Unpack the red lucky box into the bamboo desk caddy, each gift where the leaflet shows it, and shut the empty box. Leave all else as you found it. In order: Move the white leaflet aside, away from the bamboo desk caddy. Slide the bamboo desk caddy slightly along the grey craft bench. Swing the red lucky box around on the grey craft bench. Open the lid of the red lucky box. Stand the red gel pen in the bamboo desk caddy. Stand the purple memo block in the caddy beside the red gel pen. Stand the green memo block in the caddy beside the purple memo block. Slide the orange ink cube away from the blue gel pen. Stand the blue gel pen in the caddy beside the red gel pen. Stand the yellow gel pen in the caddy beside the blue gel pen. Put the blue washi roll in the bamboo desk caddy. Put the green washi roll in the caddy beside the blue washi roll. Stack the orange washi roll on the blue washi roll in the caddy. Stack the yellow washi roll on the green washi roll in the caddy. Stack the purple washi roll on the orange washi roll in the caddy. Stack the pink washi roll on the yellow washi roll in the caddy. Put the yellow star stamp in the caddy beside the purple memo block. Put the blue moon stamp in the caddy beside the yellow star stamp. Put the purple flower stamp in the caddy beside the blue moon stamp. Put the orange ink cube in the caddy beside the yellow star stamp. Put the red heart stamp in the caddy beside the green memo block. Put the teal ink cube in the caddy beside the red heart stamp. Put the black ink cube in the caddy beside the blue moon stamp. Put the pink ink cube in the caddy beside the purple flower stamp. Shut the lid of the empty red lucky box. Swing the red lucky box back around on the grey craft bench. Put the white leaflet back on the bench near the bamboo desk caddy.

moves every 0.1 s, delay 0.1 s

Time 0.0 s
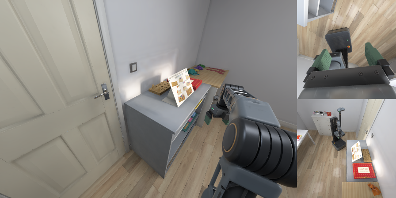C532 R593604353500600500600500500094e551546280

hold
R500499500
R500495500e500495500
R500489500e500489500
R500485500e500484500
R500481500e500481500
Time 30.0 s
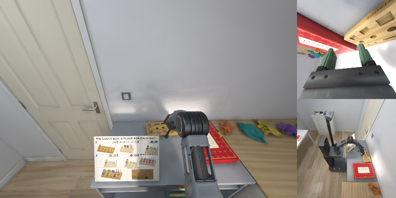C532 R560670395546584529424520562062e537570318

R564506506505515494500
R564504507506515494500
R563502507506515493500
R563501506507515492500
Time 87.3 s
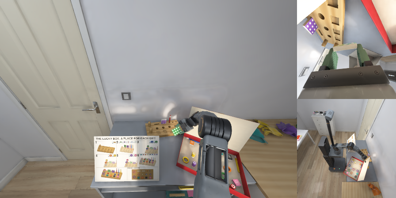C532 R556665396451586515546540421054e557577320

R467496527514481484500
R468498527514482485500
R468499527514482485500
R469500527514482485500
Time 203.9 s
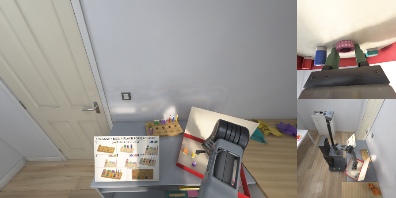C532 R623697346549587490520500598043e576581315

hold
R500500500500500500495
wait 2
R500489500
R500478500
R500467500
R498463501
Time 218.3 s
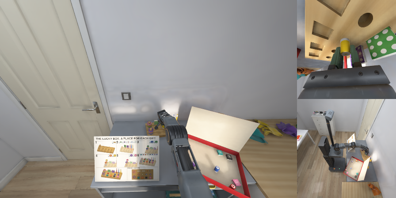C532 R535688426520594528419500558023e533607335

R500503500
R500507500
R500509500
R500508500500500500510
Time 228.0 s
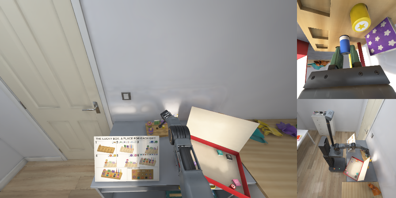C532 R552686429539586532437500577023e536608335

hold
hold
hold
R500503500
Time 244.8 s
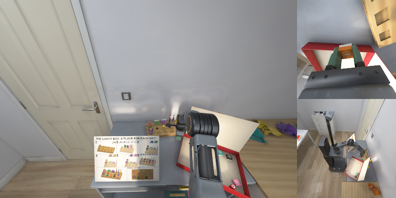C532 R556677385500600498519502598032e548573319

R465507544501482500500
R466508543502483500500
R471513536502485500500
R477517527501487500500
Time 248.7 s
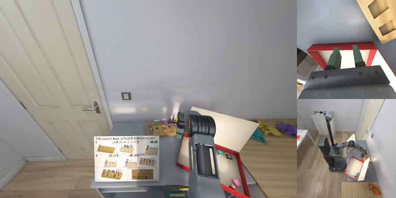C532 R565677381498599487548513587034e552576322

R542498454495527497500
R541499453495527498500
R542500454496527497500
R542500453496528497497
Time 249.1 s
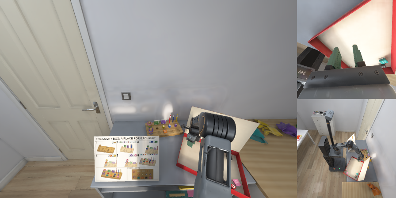C532 R580676364496598482576515563034e559571315

R541500453496528497500
R540501453497528497500
R540502453498528496500
R539503452498528495500
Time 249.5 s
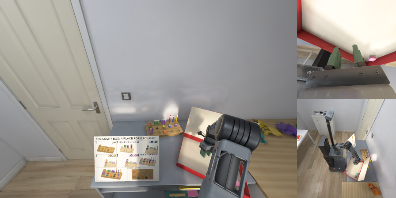C532 R598677344492598481596513526032e569566306

R538503452498528495500
R537505452499528495500
R535507452499528495500
R531510454499527495500
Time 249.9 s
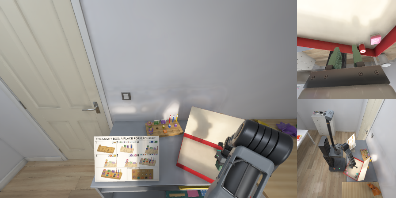C532 R614678324491598483599506485031e578564296

R527514460499523495500
R519517472500516496500
R510517484500509497500
R504511494
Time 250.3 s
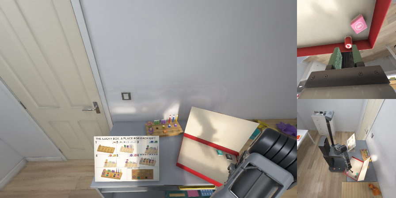C532 R624685308492599485590501455031e587567289

hold
hold
R500500500
R500501500
R500505500
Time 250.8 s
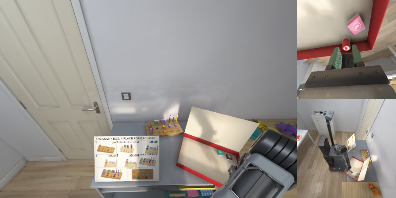C532 R624686308493599485589500455031e587567289

R501509501
R501513501
R500515501
R500513500
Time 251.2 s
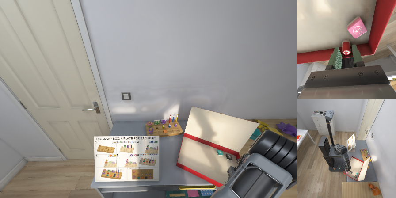C532 R624691308492599485589500455031e589570290

R500510500
R500505500
hold
hold
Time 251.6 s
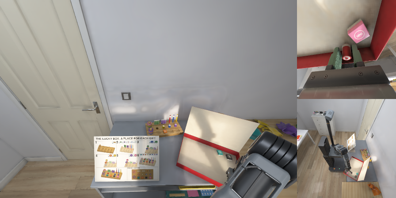C532 R624694308493599485589500455031e591573291

R500500500500500500495
hold
hold
R500500500500500500495
hold
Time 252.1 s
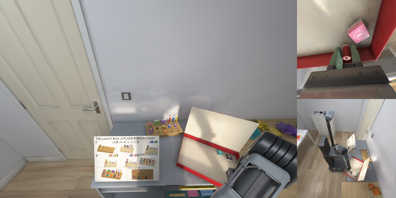C532 R624694308493599485589500455023e591573291

R500500500500500500495
hold
R500500500500500500495
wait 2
R500490500
R500479500
R500468500
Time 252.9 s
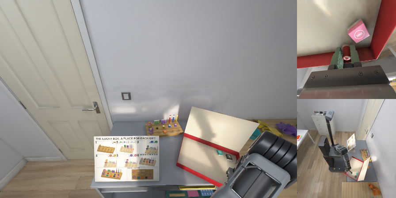C532 R624691308493599485589500455023e589570290

R499463501500499501500
R495467508500494501500
R490476517500488502500
R484483527500481503500
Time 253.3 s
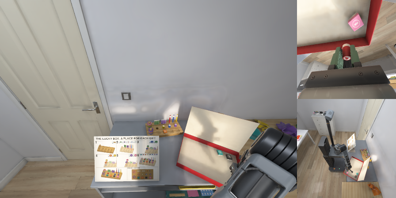C532 R623677311493599485592501461023e582562288

R480487534500476503500
R476491537500473503500
R475493537500473504500
R474495537500472504500
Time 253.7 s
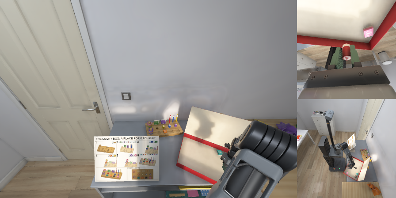C532 R615673323494598482599504491023e576561293

R473496536500472504500
R471497535500473504500
R470497535501473504500
R470498535501472503500
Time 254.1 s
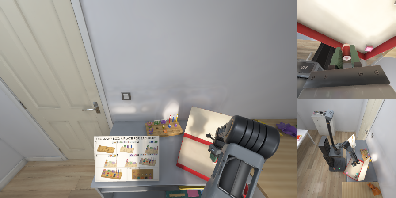C532 R603671338496598480594510532023e570562300

R469499534501472503500
R468499534501472503500
R467499535501473503500
R467500535501473502500
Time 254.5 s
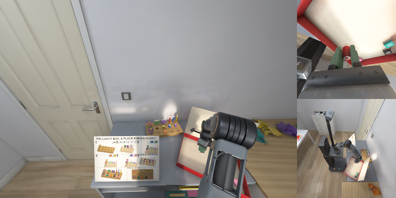C532 R588670355501598480569514571023e561564308

R466500535502472502500
R465501535502472502500
R465501535502473502500
R465502535502473502500
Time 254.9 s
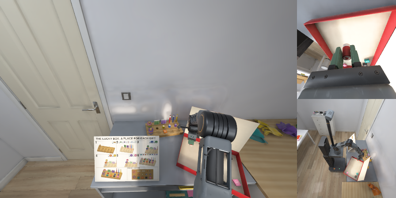C532 R573670370506598483533514593023e553568315

R465501535503472502500
R464502535503472502500
R464503535503472502500
R464504535504473501500
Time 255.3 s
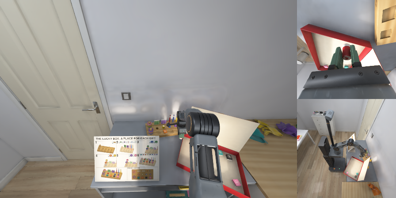C532 R560671383508599489497511599023e547573320

R464504534504473501500
R465504533504472501500
R466505532504472501500
R466506531504473500500
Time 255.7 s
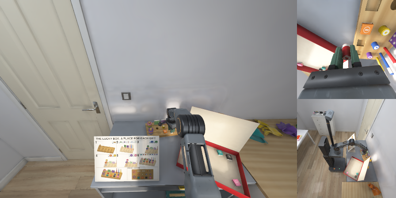C532 R544673398510600497457506590023e539581326

R466507530505473500500
R467509528505472500500
R468510527505473500500
R471513524504475499500
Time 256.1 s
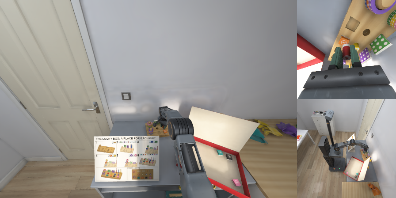C532 R529676411508599507424502565023e532590330

R475516520504478499500
R483518514503484499500
R491517508502491499500
R496511504501496500500
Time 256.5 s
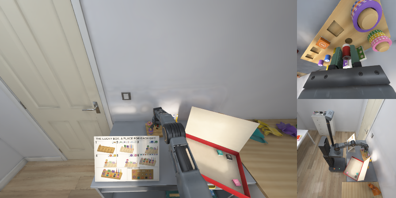C532 R518682419506599514407500538023e528602334

hold
R501500500
hold
hold
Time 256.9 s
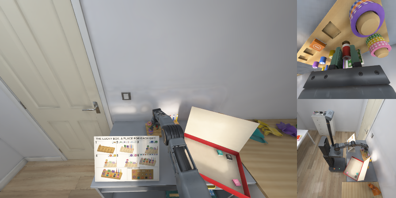C532 R517685420506599516406500534023e527605334

R500503500
R501507500
R501507500
R500505500
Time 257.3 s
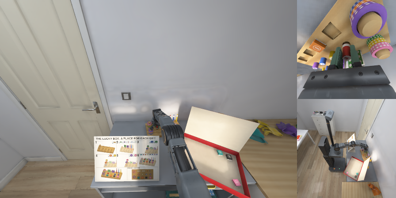C532 R517686420506599516406500534023e527606334

R500504500
R500504500
hold
hold
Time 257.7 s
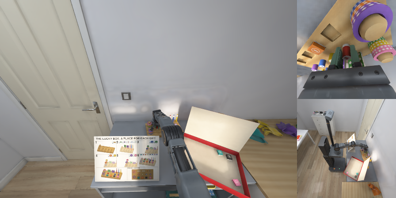C532 R517689420506599516406500535023e527608334

hold
R500504499
R500507499
R500509500
R500508500500500500510
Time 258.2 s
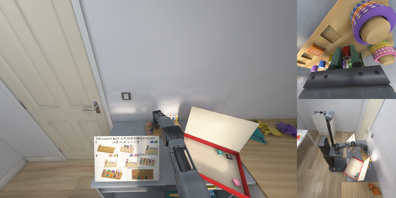C532 R517690420506599516406500535023e527608335

R500505500500500500508
hold
hold
hold
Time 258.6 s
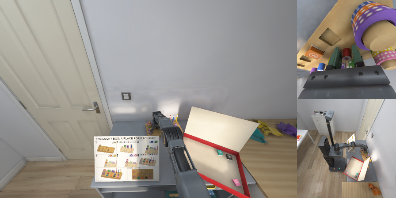C532 R517692420506599515406500535030e527610335

hold
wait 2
R500490500
R501480499500500501500
R507471496501505502500
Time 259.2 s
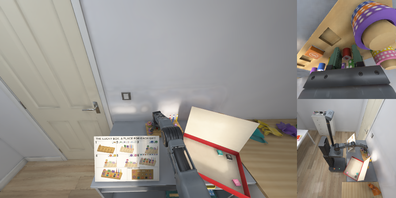C532 R517691420506599515406500535031e527609335

R515469492501511504500
R525470486502517507500
R534475479502523509513
R537480474502526509500
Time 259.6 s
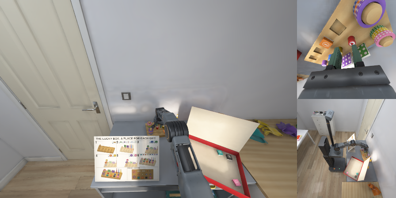C532 R523678416502598517413494548031e531594331

R538484471502527509500
R538487469501527509500
R538488468501527508500
R538490468502528508500
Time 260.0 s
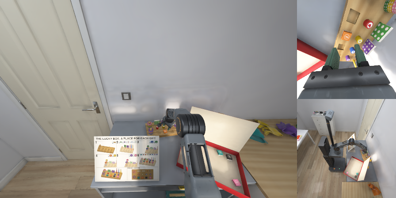C532 R542670403496598521444480581044e542573320

R539492468502528508500
R541494469501527507500
R541495470501527507500
R541496473501528506500
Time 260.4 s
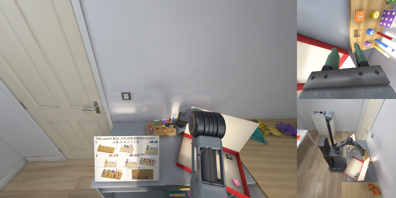C532 R557667391494596526479474594044e548565313

R543497475501528506500
R544498478501527507500
R545500480501528507500
R545501483501528506500
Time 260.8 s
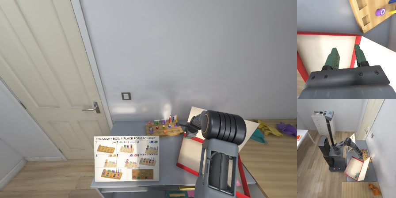C532 R578666379496595530527472592044e558561305

R544502486501527506500
R545503488501527507500
R546505489501528508500
R545507491501528508500
